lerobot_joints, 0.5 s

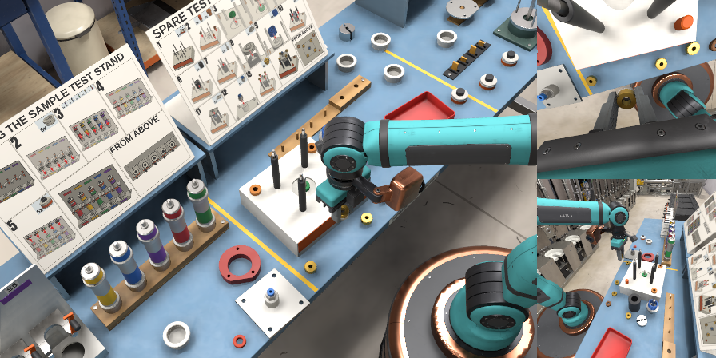R joints -21 -21 120 0 80 -140, 419 134 143, 0 0 -100, -33 -95 0, 27. Camera 134 782 1216, 35 -49 -80, -86 -50 -7
{"j1.pos": -20.6, "j2.pos": -20.6, "j3.pos": 120.0, "j4.pos": -0.1, "j5.pos": 80.5, "j6.pos": -140.3, "grip.pos": 25}

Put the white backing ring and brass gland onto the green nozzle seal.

{"j1.pos": -12.0, "j2.pos": -14.2, "j3.pos": 106.6, "j4.pos": -0.2, "j5.pos": 87.6, "j6.pos": -148.9, "grip.pos": 0}
